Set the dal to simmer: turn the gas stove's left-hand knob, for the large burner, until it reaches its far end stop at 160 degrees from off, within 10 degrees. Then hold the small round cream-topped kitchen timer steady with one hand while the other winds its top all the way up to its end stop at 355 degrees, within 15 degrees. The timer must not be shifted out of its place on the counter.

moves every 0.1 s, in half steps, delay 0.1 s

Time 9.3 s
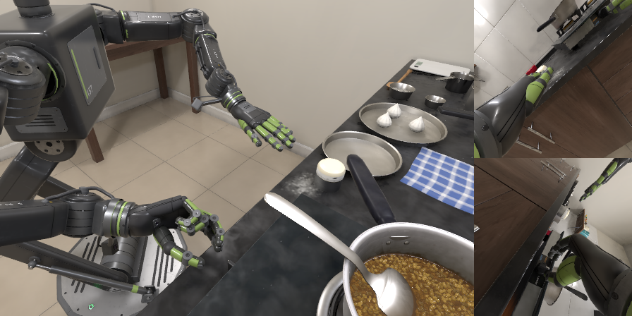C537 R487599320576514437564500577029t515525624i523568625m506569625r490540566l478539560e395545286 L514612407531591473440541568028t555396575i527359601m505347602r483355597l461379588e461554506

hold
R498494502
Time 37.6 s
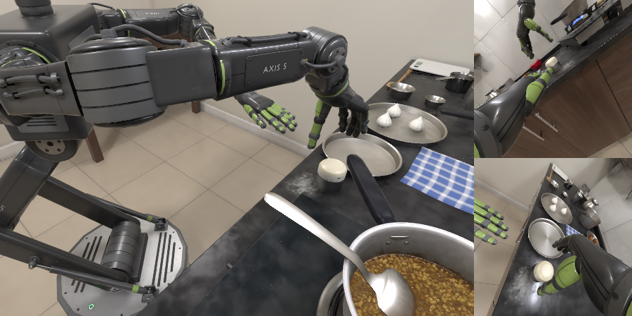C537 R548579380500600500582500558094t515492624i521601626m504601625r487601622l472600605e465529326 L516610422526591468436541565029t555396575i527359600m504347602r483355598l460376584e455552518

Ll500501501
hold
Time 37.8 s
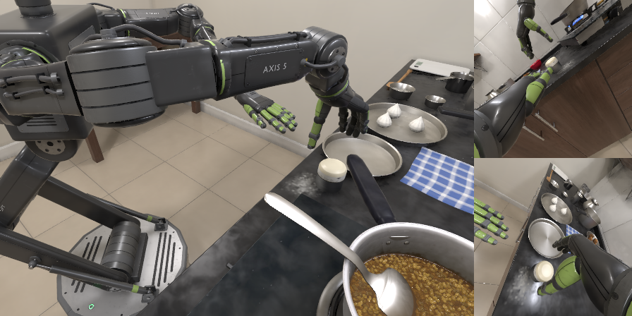C537 R548579380500600500582500558094t515492624i521601626m504601625r487601622l472600605e465529326 L516610422526591468436541565029t555396575i527359600m504347602r483355598l460377584e455552518

hold
hold
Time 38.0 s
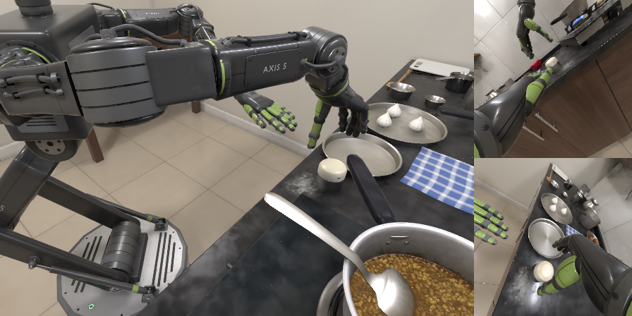C537 R548579380500600500582500558094t515492624i521601626m504601625r487601622l472600605e465529326 L516610422526591468436541565029t555396575i527359600m504347602r483355598l460377584e455552518

hold
hold
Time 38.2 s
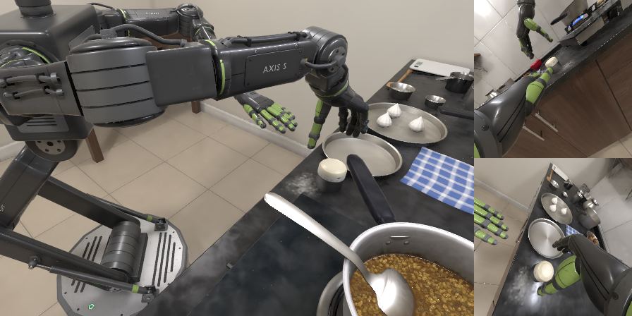C537 R548579380500600500582500558094t515492624i521601626m504601625r487601622l472600605e465529326 L516610422526591468436541565029t555396575i527359600m504347602r483355598l460377585e455552518

hold
hold
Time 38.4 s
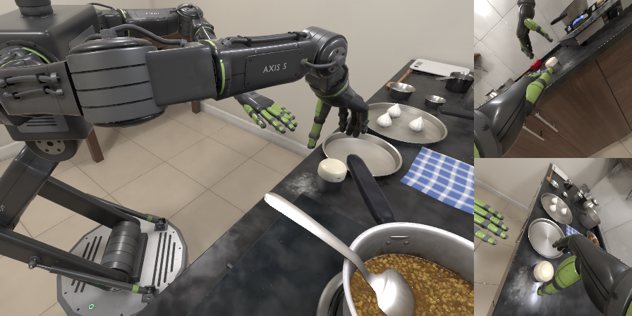C537 R548579380500600500582500558094t515492624i521601626m504601625r487601622l472600605e465529326 L516610422526591468436541565029t555396575i527359600m504347602r483355598l460377585e455552518

hold
hold
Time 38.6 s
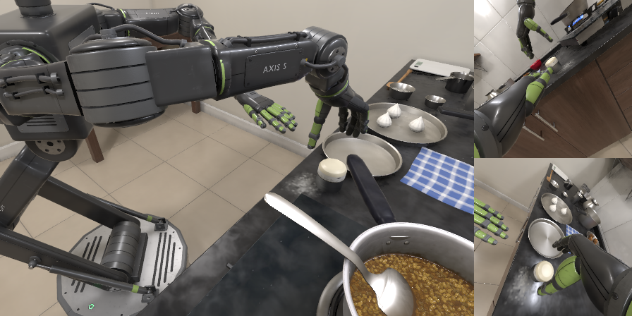C537 R548579380500600500582500558094t515492624i521601626m504601625r487601622l472600605e465529326 L516610422526591468436541565029t555396575i527359600m504347602r483355598l460377585e455552518

done
